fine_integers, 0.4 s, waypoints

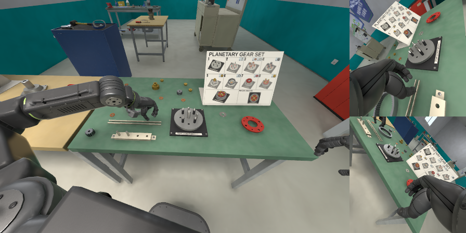R 353 -340 191, 0 0 -100, 82 58 0, 40, tips 13 13 105, 18 66 105, 3 65 105, -10 66 102, -23 68 92. L 435 217 116, 1 0 -100, -88 47 -1, 19, tips 13 -23 104, 19 -55 105, 6 -55 105, -8 -34 56, -18 -33 50. Base. Head 16 47. Camera 128 21 494, 65 18 -74, 27 -96 0
35297,-34044,19065,14420,27864,-7,3979,1263,1307,10464,1762,6559,10515,338,6532,10532,-1047,6640,10230,-2294,6786,9180,43458,21707,11593,-16197,26848,-73,1932,1276,-2333,10436,1945,-5524,10493,555,-5526,10512,-801,-3379,5569,-1753,-3251,5047,0,0,0,2734,8266

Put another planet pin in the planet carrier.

35290,-34052,19069,14395,27855,-27,4003,1267,1300,10463,1764,6607,10559,339,6547,10536,-1046,6626,10227,-2262,6739,9199,37199,32041,10404,-16417,26739,19,1930,1291,-2330,10433,1943,-5528,10491,554,-5531,10510,-806,-3394,5572,-1732,-3246,5044,0,-1,0,2734,8266
